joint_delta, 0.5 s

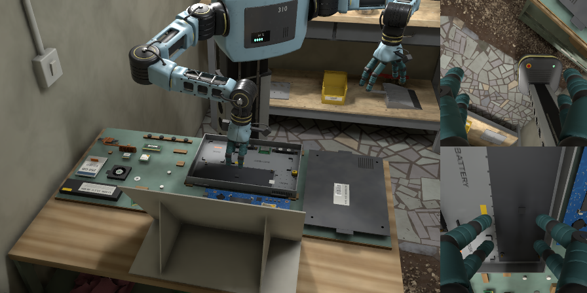R joints 78 61 -89 112 80 -88 86, 439 -259 90, -5 -8 -100, 83 -56 1, 51, tips 19 -33 131, 19 34 131, -19 34 131, -19 -34 131. L joints 96 71 -86 121 -84 97 -39, 415 269 219, 0 0 -100, 0 -100 0, 112, tips 19 66 131, 19 -66 131, -19 -66 131, -19 66 131. Torso joints 738. Base. Camera 1407 -665 925, -75 27 -60, 36 93 -3

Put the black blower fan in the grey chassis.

R464774507568514572303489t500504499i500495499m500494499r500505499 L499499499499498500500500 B500500500
